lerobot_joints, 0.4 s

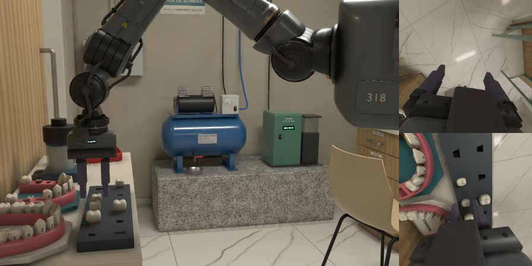R joints -20 135 -29 106 -28 28 -96, 346 -592 69, 0 0 -100, -57 82 0, 34. L joints 158 13 -114 118 -48 55 -158, 321 12 319, 0 0 -100, 0 -100 0, 94. Torso joints 546. Base. Camera 1015 -56 333, -90 -40 -17, -41 91 0
{"right_j1.pos": -20.1, "right_j2.pos": 135.0, "right_j3.pos": -29.4, "right_j4.pos": 105.9, "right_j5.pos": -27.6, "right_j6.pos": 27.7, "right_j7.pos": -96.3, "right_grip.pos": 36, "left_j1.pos": 158.0, "left_j2.pos": 13.1, "left_j3.pos": -114.1, "left_j4.pos": 117.5, "left_j5.pos": -48.2, "left_j6.pos": 55.0, "left_j7.pos": -158.5, "left_grip.pos": 100, "t1.pos": 546.1, "forward.pos": 0.0, "left.pos": 0.0, "turn_left.pos": 0.0}

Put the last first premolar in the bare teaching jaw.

{"right_j1.pos": -20.5, "right_j2.pos": 134.6, "right_j3.pos": -29.3, "right_j4.pos": 105.9, "right_j5.pos": -27.4, "right_j6.pos": 27.3, "right_j7.pos": -96.3, "right_grip.pos": 36, "left_j1.pos": 158.0, "left_j2.pos": 13.1, "left_j3.pos": -114.1, "left_j4.pos": 117.5, "left_j5.pos": -48.2, "left_j6.pos": 55.0, "left_j7.pos": -158.5, "left_grip.pos": 100, "t1.pos": 546.2, "forward.pos": 0.0, "left.pos": 0.0, "turn_left.pos": 0.0}
